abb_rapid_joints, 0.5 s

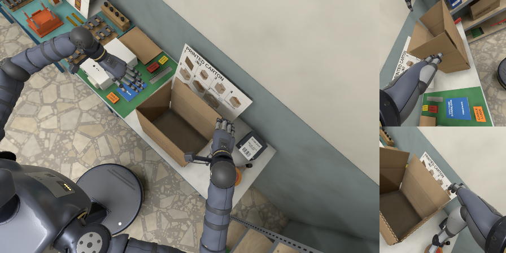R joints 75 73 -50 105 84 -72 13, 545 -354 1230, 12 7 -99, 94 30 14, 96, tips 15 -37 106, 21 130 107, 4 130 108, -13 131 104, -30 124 85. L joints 72 36 -53 90 92 -85 -29, 551 115 1145, -1 4 -100, -20 98 4, 29, tips 56 -104 74, 27 -143 97, 5 -153 102, -17 -145 97, -40 -123 85. Torso joints 786. Base. Camera 309 -294 1969, 30 6 -95, 56 -82 13
T_ROB_R: MoveAbsJ [74.8,73.5,-49.5,105.0,84.4,-71.9,12.7], vmax, fine, tool0;
T_ROB_R: g_MoveTo 96.0;
T_ROB_R: Set_thumb [15.0,-36.6,106.4];
T_ROB_R: Set_index [21.1,129.9,107.1];
T_ROB_R: Set_middle [4.3,130.2,108.3];
T_ROB_R: Set_ring [-12.6,131.2,104.1];
T_ROB_R: Set_little [-30.2,123.6,85.2];
T_ROB_L: MoveAbsJ [72.2,35.6,-52.8,90.2,91.9,-85.4,-28.7], vmax, fine, tool0;
T_ROB_L: g_MoveTo 28.9;
T_ROB_L: Set_thumb [55.7,-104.0,74.3];
T_ROB_L: Set_index [27.0,-143.0,97.3];
T_ROB_L: Set_middle [4.5,-152.8,102.0];
T_ROB_L: Set_ring [-17.5,-145.2,97.0];
T_ROB_L: Set_little [-40.2,-123.0,84.8];
Set_torso [786.3];
Set_base [0.0,0.0,0.0];

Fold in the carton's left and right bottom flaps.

T_ROB_R: MoveAbsJ [71.8,64.1,-43.6,78.8,116.4,-85.1,-48.0], vmax, fine, tool0;
T_ROB_R: Set_thumb [15.5,-36.8,106.6];
T_ROB_R: Set_index [21.0,129.8,107.2];
T_ROB_R: Set_ring [-12.4,131.4,104.0];
T_ROB_R: Set_little [-30.6,125.4,83.7];
T_ROB_L: MoveAbsJ [72.2,35.6,-52.8,90.3,91.9,-85.4,-28.7], vmax, fine, tool0;
T_ROB_L: g_MoveTo 28.7;
T_ROB_L: Set_thumb [55.0,-104.1,74.6];
T_ROB_L: Set_index [26.9,-142.8,97.5];
T_ROB_L: Set_middle [4.5,-152.5,102.2];
T_ROB_L: Set_ring [-17.4,-144.4,97.6];
T_ROB_L: Set_little [-40.1,-122.3,84.7];
